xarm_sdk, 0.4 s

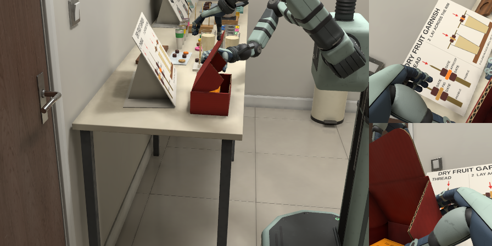R 489 -88 129, 14 92 -35, 86 6 51, 72, tips 13 -2 105, 18 83 105, 3 83 106, -11 82 102. L 514 3 264, 13 0 -99, -96 26 -13, 72, tips 13 3 105, 17 -82 106, 4 -82 105, -10 -82 102. Base. Camera 377 1746 702, 11 -91 -41, -99 -13 1
right.set_servo_cartesian([489.4, -88.4, 128.6, 124.5, -51.6, 142.8])
right.set_gripper_position(761)
right.move_thumb(13.3, -2.2, 105.0)
right.move_index(17.7, 82.6, 105.1)
right.move_middle(3.3, 82.6, 105.6)
right.move_ring(-10.9, 81.5, 102.3)
left.set_servo_cartesian([514.1, 2.8, 263.9, -172.5, 1.7, -104.8])
left.set_gripper_position(762)
left.move_thumb(12.8, 3.4, 104.8)
left.move_index(17.5, -81.5, 105.6)
left.move_middle(3.5, -81.5, 105.3)
left.move_ring(-10.4, -82.4, 102.5)
base.move(0.0, 0.0, 0.0)

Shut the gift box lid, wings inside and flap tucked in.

right.set_servo_cartesian([489.4, -87.8, 128.0, 124.6, -51.6, 142.8])
right.set_gripper_position(605)
right.move_thumb(12.8, 11.2, 106.4)
right.move_index(17.7, 74.2, 106.9)
right.move_middle(3.3, 80.6, 105.8)
right.move_ring(-10.8, 79.4, 102.5)
left.set_servo_cartesian([495.7, 2.9, 251.0, -172.5, 1.7, -104.8])
left.set_gripper_position(761)
left.move_thumb(12.9, 3.3, 104.8)
left.move_index(17.5, -81.7, 105.5)
left.move_middle(3.6, -81.7, 105.3)
left.move_ring(-10.4, -82.3, 102.5)
base.move(0.0, 0.2, 0.0)
